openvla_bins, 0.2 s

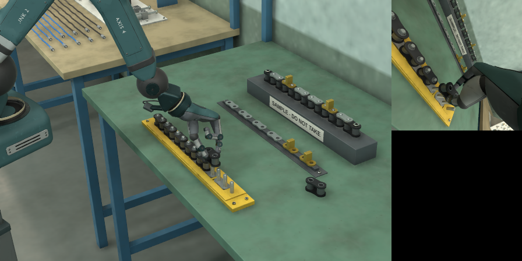R 40 50 1622, 25 95 16, 85 -30 43, 12, tips 15 28 124, 15 64 126, 6 45 63. Base. Camera 950, -5 -86 -50

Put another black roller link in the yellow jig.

129 129 129 128 128 128 0 128 128 128 128 128 128 128 128 128 128 128 128
